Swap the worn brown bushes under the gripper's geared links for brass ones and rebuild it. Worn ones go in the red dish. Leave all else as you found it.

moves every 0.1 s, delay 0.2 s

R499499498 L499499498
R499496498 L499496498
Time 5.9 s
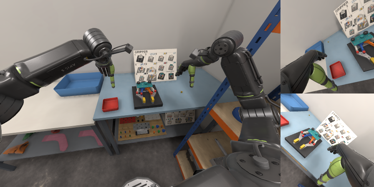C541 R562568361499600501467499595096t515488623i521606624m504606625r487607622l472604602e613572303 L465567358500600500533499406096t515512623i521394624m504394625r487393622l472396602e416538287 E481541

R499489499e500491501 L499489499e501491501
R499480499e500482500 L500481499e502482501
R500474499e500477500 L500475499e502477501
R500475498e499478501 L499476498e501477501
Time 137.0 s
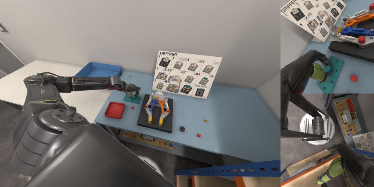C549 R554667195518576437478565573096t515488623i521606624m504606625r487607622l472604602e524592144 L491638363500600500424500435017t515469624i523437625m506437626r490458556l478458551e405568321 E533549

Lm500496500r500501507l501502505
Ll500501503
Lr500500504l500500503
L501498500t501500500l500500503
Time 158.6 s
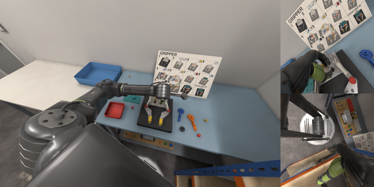C549 R554667195517576437478565573096t515488623i521606624m504606625r487607622l472604602e524592144 L538626346500600500476500403022t515471625i524435625m506434625r490460566l479461559e458591336 E533549

L500508500
L500505500
L500503500t500494500i500505500m500505500
L500501500
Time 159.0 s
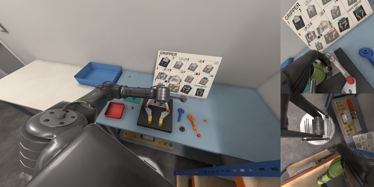C549 R554667195517576437478565573096t515488623i521606624m504606625r487607622l472604602e524592144 L538631346500600500477500403022t515471625i524435625m506434625r490460566l479461559e458593335 E533549

Lt500494500i500505500m500505500
Lt500495500i500505500m500505500
Lt500499500i500505500m500505500
Lt500496498i500501499m500501499
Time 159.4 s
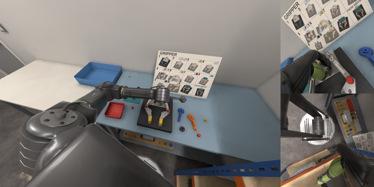C549 R554667195517576437478565573096t515488623i521606624m504606625r487607622l472604602e524592144 L538631346500600500477500403010t515466625i524441626m506440626r490460566l479461559e458593335 E533549

Lt501491497i499502499m500502498r500500499l500500499
Lt501486495i499503498m500504497r500500497l501500497
Li499505498
L500498500m500505498r500500497l501499497
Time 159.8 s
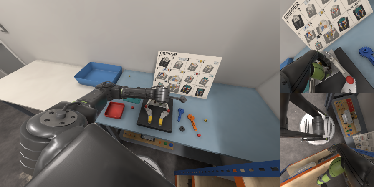C549 R554667195517576437478565573096t515488623i521606624m504606625r487607622l472604602e524592144 L538631346500600500477500403009t515465624i524441625m506440625r490460565l479461559e458593335 E533549

L500495501t501489497r500500497
L500489501m500506498r500500497l500500498
L500485501r500500497l500500498
L500484501
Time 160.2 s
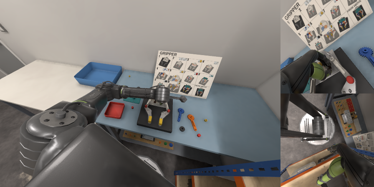C549 R554667195517576437478565573096t515488623i521606624m504606625r487607622l472604602e524592144 L538629346500600500477500403008t516464624i524442625m506441625r490460561l479460555e458592335 E533549

L501484501t499489496m500504498r500499497l500499498e503491505
L501485500
L500488500
L500493500t499491497i499504499r499499499l500499499
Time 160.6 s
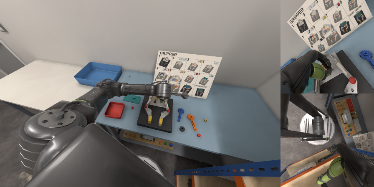C549 R554667195517576437478565573096t515488623i521606624m504606625r487607622l472604602e524592144 L538623346500600500477500403007t516464624i524442625m506441625r491459558l479460552e459589337 E533549

Lt499494498i499504499m500503498
Lr499498499
hold
L499499500t499493498
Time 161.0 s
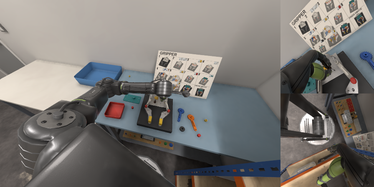C549 R554667195517576437478565573096t515488623i521606624m504606625r487607622l472604602e524592144 L538621346500600500477500403008t516464624i524441625m507441625r490459557l478459552e459589337 E533549

L494497500500504500500
L487496499500508500500
L478497498500513500500
L468498498499518500500
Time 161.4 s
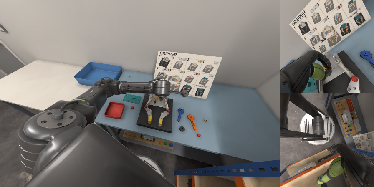C549 R554667195517576437478565573096t515488623i521606624m504606625r487607622l472604602e523592144 L536620346500600500473500404008t515464624i524441625m507441625r490457556l478459551e457588338 E533549

L458499497500524500500
L451500496500529500500
L447500496500531500500t500491498
L448499495500531500500t500490497i499505499m499504499
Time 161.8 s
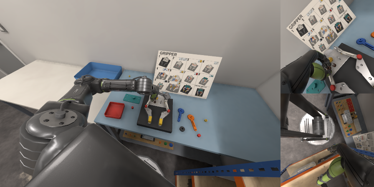C549 R554667195517576437478565573096t515488623i521606624m504606625r487607622l472604602e524592144 L518620344499600500440500420008t515464624i524441625m507441625r490457556l478459551e428580334 E533549

L449499495499530500500t500489496i499505498m499505498
L451499496499529500500
L456500497500526499500t500491497
L462500498500523499500
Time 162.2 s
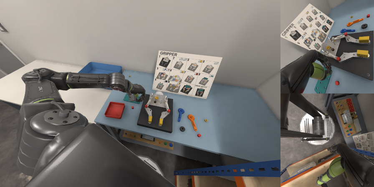C549 R554667195518576437478565573096t515488623i521606624m504606625r487607622l472604602e524592144 L495620342499600500411499455007t515463624i524441625m506441625r490457556l478459551e401559319 E533549

L463500499499522500500
L463500499500522500500
L464500498500522500500e490485481
L464502497500522501500e493493485
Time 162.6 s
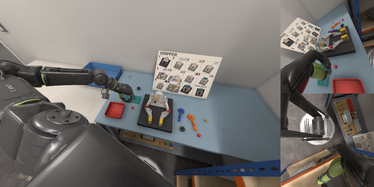C549 R554667195518576437478565573096t515488623i521606624m504606625r487607622l472604602e524592144 L480620341500600500402500483007t515463624i524442625m506441625r490457556l478459551e394548310 E533549

L466507497500522500500
L471512498500519500500
L482517499499513500500t499492498m500504499
L491519499499508501500t499494498i499504499
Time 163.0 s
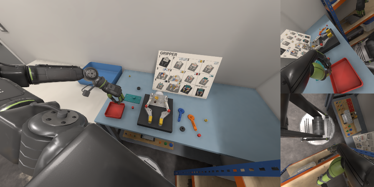C549 R554667195518576437478565573096t515488623i521606624m504606625r487607622l472604602e524592145 L465622339501600500401501514007t515463624i524442625m506441625r490457556l478459551e391543303 E533549

L497516499m501503499
L499509500
L501504500
hold
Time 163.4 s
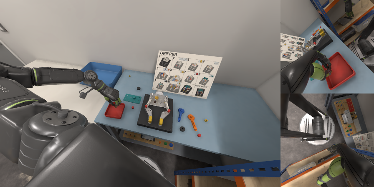C549 R554667195518576437478565573096t515488623i521606624m504606625r487607622l472604602e524592144 L460629339500600499403500524008t515464624i524442625m506440625r490457556l478459551e391545304 E533549

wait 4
L502499501
hold
hold
L502503500
L503508500
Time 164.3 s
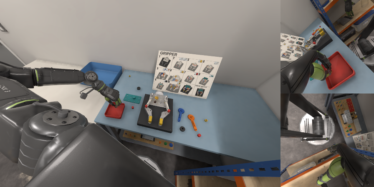C549 R554667195518576437478565573096t515488623i521606624m504606625r487607622l472604602e524592144 L461629339500600499403500524008t515464624i524442625m507440625r490457556l478459551e392545305 E533549

L503513500
L503516501
L503516500
L502513500
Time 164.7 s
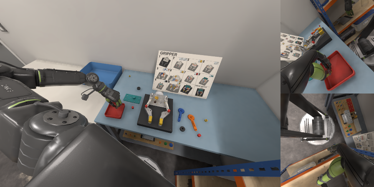C549 R554667195518576437478565573096t515488623i521606624m504606625r487607622l472604602e524592144 L461634339500600499403500524008t515464624i524442625m507440625r490457556l478459551e393547307 E533549

L502507500
L502503501t500495499i499503499
Lt500498500i500501500m500501500
Lt500501500i500499500m500499500
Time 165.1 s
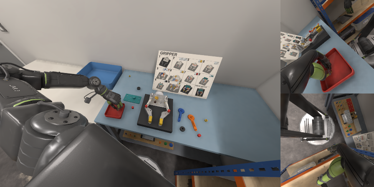C549 R554667195518576437478565573096t515488623i521606624m504606625r487607622l472604602e524592144 L462639339500600499403500524008t515464624i524442625m507441625r490457556l478459551e394549309 E533549

L501500500t500503500i500497500m500496500
Lt500505500i500495500m500495500
Lt500507500i500493500m500494500r500501502l500501502
Lt500508500i500496500m500497500r500502506l501502506
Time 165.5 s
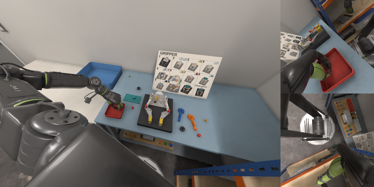C549 R554667195518576437478565573096t515488623i521606624m504606625r487607622l472604602e524592145 L462639339500600499403500524011t515465624i524440625m507439625r490457556l478459551e394549309 E533549

Lt500507500r500500505
Lt500506500r500500502l500500503
Lr500500502l500500502
Lt500501500r500501504l500500503
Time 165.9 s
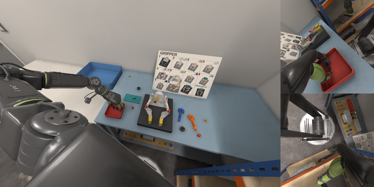C549 R554667195518576437478565573096t515488623i521606624m504606625r487607622l472604602e524592144 L462639339500600499403500524023t515473624i524435625m507434625r490459561l479461556e394549309 E533549

Lt500494499i499502499m500502499r500501503l501500501
Lt501489498i499504499m499504498r500500499l501500498
L501498500t501488498i499504499m499505499r500500497
L501492500r500500497l501500497
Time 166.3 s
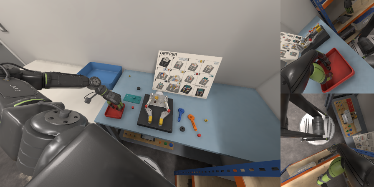C549 R554667195518576437478565573096t515488623i521606624m504606625r487607622l472604602e524592144 L462639339500600499403500524024t515474624i524435625m507434625r490459565l478461559e394549309 E533549

L502484501t499507502i501496501m500497502r500500502l500500502
L503474501r500501503l500500502
L507467499500499500500t499511502i501493501m501493501r500500502
L521465497500497500500r500500502l500500501
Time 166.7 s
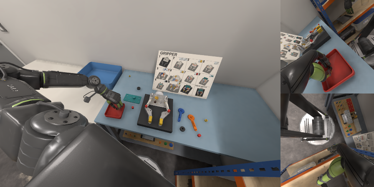C549 R554667195518576437478565573096t515488623i521606624m504606625r487607622l472604602e524592144 L462634339500600499403500524016t515468623i523436625m506436625r490460564l479461558e392547307 E533549

L537469495500495500500m500497500
L549481493500494500500
L555494492500493500500
L557499492500492499500
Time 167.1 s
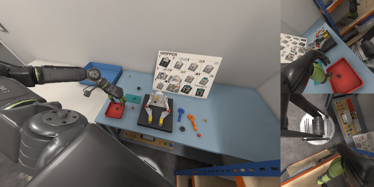C549 R555667195518576437478565573096t515488623i521606624m504606625r487607622l472604602e525592145 L470622338500600500402500520029t515475625i524431625m507431625r490460566l479461559e392546306 E533549

L558498491500492499500
L558498491500492500500
L557499491500492500500e539531533
L557498491500492499500
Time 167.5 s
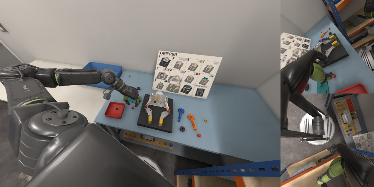C549 R554667195518576437478565573096t515488623i521606624m504606625r487607622l472604602e524592144 L494620334500600500400500509030t515476625i524431625m506431625r490460566l479461559e401558318 E533549

L558498490500492499500
L557499491500491500500
L556499491500492500500
L556499490500492500500
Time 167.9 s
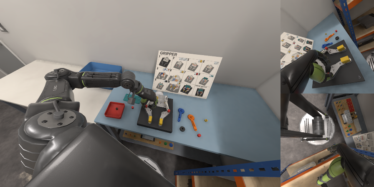C549 R554667195518576437478565573096t515488623i521606624m504606625r487607622l472604602e524592144 L518620330500600500400500497030t515476625i524431625m506431625r490460566l479461559e420572332 E533549

L556499491500492500500
L556499491500492500500
L556499490500492500500
L555499490501492499500e559506498
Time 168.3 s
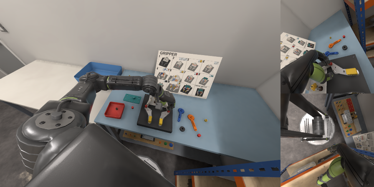C549 R554667195518576437478565573096t515488623i521606624m504606625r487607622l472604602e524592144 L543620327500600499401500485030t515476625i524431625m506431625r490460566l479461559e446582339 E533549

L555500491501493499500
L555500491500493500500
L555499491500492500500
L556499491501492499500
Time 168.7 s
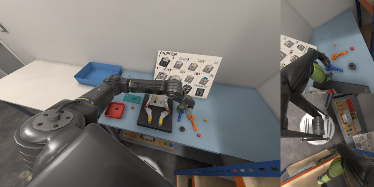C549 R554667195517576437478565573096t515488623i521606624m504606625r487607622l472604602e523592144 L567620323500600500404500474030t515476625i524431625m506431625r490460566l479461559e472585338 E533549

L554500491501493499500
L550504492500493500500
L543510493500494500500e540488478
L530519495500496499500e527487486
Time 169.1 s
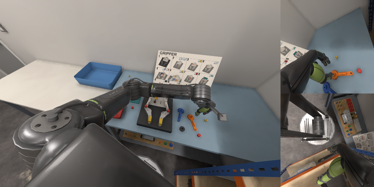C549 R554667195517576437478565573096t515488623i521606624m504606625r487607622l472604602e523592144 L591620319500600500407500463030t515476625i524431625m506431625r490460566l479461559e496584330 E533549

L518525499501497499500e515490492
L507525501e507494497
L501519501e502495500
L499512501e500497501
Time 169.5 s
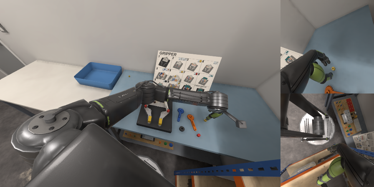C549 R554668195517576437478565573096t515488623i521606624m504606625r487607622l472604602e523592145 L606628317499600500410499456030t515476625i524431625m506431625r490460566l479461559e509580323 E533549

L500505501e500501499
Le499502499
L499500500
hold
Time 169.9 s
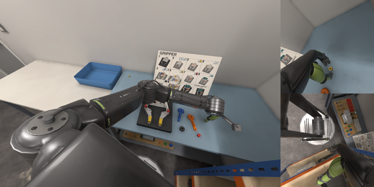C549 R554667195517576437478565573096t515488623i521606624m504606625r487607622l472604602e523592144 L607634317500600500410500456030t515476625i524431625m506431625r490460566l479461559e511579322 E533549

hold
hold
hold
L498499500
L497499500
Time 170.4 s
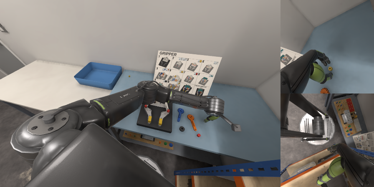C549 R554668195517576437478565573096t515488623i521606624m504606625r487607622l472604602e523592144 L607634317500600500410500456030t515476625i524431625m506431625r490460566l479461559e511579322 E533549

L497499500
hold
hold
L502499505
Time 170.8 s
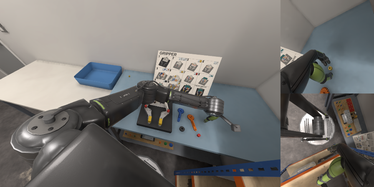C549 R554668195517576437478565573096t515488623i521606624m504606625r487607622l472604602e523592144 L606634316500600500410500456030t515476625i524431625m506431625r490460566l479461559e510579323 E533549

L504498509
L503498507
L501500503
hold
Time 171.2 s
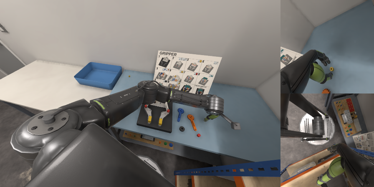C549 R554668195517576437478565573096t515488623i521606624m504606625r487607622l472604602e523592144 L607634319500600500410500456030t515476625i524431625m506431625r490460566l479461559e511578322 E533549

hold
hold
L499504501
L499508501
L499511501
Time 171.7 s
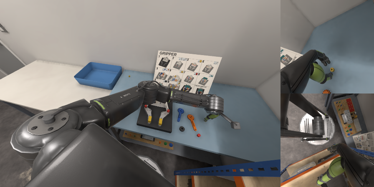C549 R554668195517576437478565573096t515488623i521606624m504606625r487607622l472604602e523592144 L608634319500600500410500456030t515476625i524431625m506431625r490460566l479461559e511579322 E533549

L499512500
L499510500
L499506500t500493500i500505500m500505500
hold
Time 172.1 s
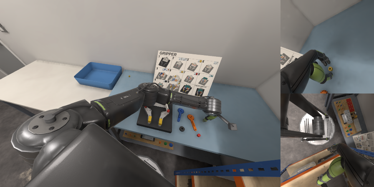C549 R554668195517576437478565573096t515488623i521606624m504606625r487607622l472604602e523592144 L608640319499600500410500456030t515476625i524431625m506431625r490460566l479461559e511581320 E533549

Lt500494500i500505500m500506500
L499499501t500495500i500505500m500506500
Lt500495500i500505500m500506500
Lt500495500i500505500m500506500
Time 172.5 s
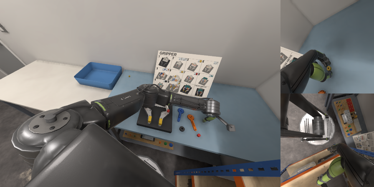C549 R554668195517576437478565573096t515488623i521606624m504606625r487607622l472604602e523592145 L608641319500600500410500456017t515469625i524436625m506437626r490460566l479461559e511582320 E533549

Lt500494500i500505500m500506500
Lt500499500i500505500m500501500
Lt500496498i499502499m500502498
Lt501491496i499503498m500504497r500500498l500500499
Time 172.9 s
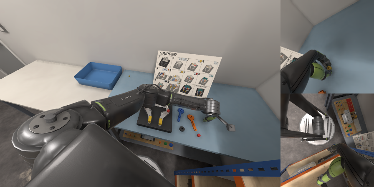C549 R554668195517576437478565573096t515488623i521606624m504606625r487607622l472604602e523592145 L608641319500600500410500456009t515466625i524441626m506442626r490460566l479461559e511582320 E533549

Lt502487496i499503498m500506497r500500497l501500497
Lt501490498m500504499r500500497
Lt501491498r500500497l501499497
L499497500m500505498r500500497
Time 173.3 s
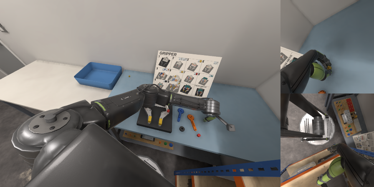C549 R554668195517576437478565573096t515488623i521606624m504606625r487607622l472604602e523592144 L608641319500600500410500456007t515464624i524442625m506443625r490460564l479461558e511582320 E533549

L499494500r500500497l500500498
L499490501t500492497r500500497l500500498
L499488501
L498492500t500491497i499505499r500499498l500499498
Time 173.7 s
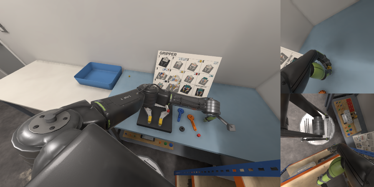C549 R554668195517576437478565573096t515488623i521606624m504606625r487607622l472604602e523592144 L608639319500600500410500456007t515464625i524441625m507443626r490460560l479460554e511581321 E533549

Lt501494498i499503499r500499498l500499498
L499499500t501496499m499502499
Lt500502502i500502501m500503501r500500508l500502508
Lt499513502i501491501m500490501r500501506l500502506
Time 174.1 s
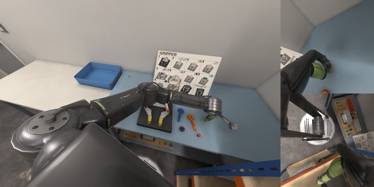C549 R554668195517576437478565573096t515488623i521606624m504606625r487607622l472604602e523592144 L607637319500600500410500456000t516457622i523446624m506447624r490459558l478459552e511580321 E533549

Lt499519502i500485501m500483501r500500504
Lr500500502l501500502
Lt500508500i500493500
Lr500500502
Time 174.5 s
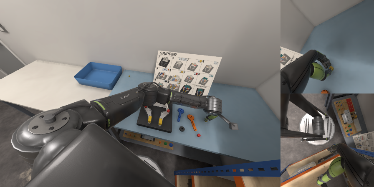C549 R554668195517576437478565573096t515488623i521606624m504606625r487607622l472604602e523592144 L607637319500600500410500456021t515471625i524435625m506435625r490460564l478461558e511580321 E533549

hold
hold
L499497501
L499495501
L499494501
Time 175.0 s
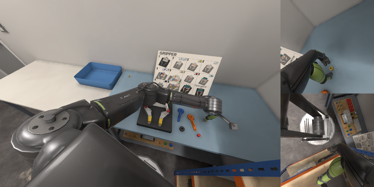C549 R554668195517576437478565573096t515488623i521606624m504606625r487607622l472604602e523592144 L608637319500600500410500456030t515476624i524431625m506431625r490460566l479461559e511580321 E533549

L499494500
hold
hold
hold
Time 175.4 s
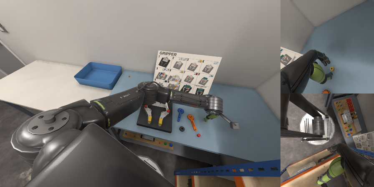C549 R554668195517576437478565573096t515488623i521606624m504606625r487607622l472604602e523592144 L608635319500600500410500456030t515476624i524431625m506431625r490460566l479461559e511579322 E533549

L500506501e501500499
L502512501e502503496
L501513501e502504496
L500510501
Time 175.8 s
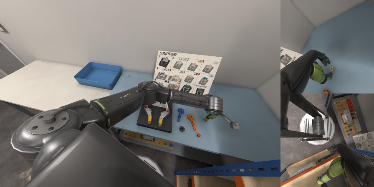C549 R554668195517576437478565573096t515488623i521606624m504606625r487607622l472604602e523592144 L608636319500600500410500456030t515476624i524431625m506431625r490460566l479461559e511579322 E533549

L499507500
L499505500
L499503500
L499503500
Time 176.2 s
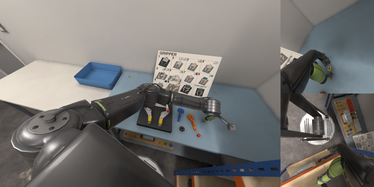C549 R554667195517576437478565573096t515488623i521606624m504606625r487607622l472604602e523592144 L608641319500600500410500456030t515476624i524431625m506431625r490460566l479461559e512581320 E533549

hold
L498503501
Lt501500500
hold
L499503501
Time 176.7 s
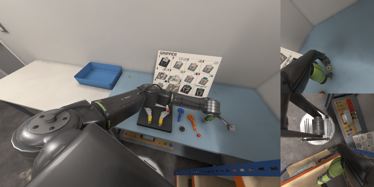C549 R554667195517576437478565573096t515488623i521606624m504606625r487607622l472604602e523592145 L608641320500600500410500456030t515475624i524431625m506431625r490460566l479461559e512581320 E533549

L499500501t501500501
L499497501
L499497500
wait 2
L499500500t500493499i500504500m500505500
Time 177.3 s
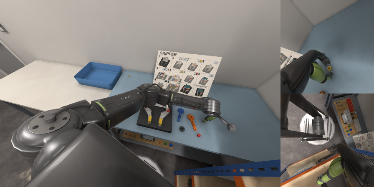C549 R554667195517576437478565573096t515488623i521606624m504606625r487607622l472604602e523592144 L608640319499600500410500456030t515476625i524431625m506431625r490460566l479461559e512581320 E533549

hold
Li500505500m500505500
Lt500496500i500505500m500505500
Li500505500m500505500
